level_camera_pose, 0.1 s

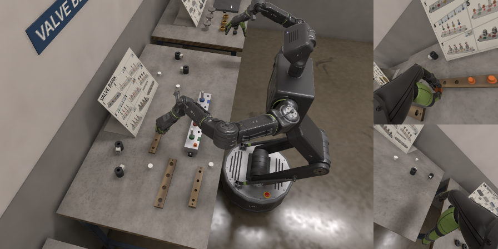R 303 993 1476, 1 100 0, -97 1 24, 96, tips 15 -12 123, 23 106 124, 6 106 125, -10 40 66, -21 39 60. L -125 1123 817, -5 100 -2, 96 6 27, 6, tips 15 -35 124, 24 -54 125, 6 -57 125, -10 -41 58, -21 -40 52. Base. Camera 1212, 0 80 61, 100 1 0
R576748619501600500403501524096t500500500i500500500m500500500r500500500l500500500 L469781454495600498596506527006t500500500i500500500m500500500r500500500l500500500 B500500500

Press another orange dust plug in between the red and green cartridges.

Ri499500500m499500500 L481773456495600498596505526000t501487496i499508497m499506497l500499499
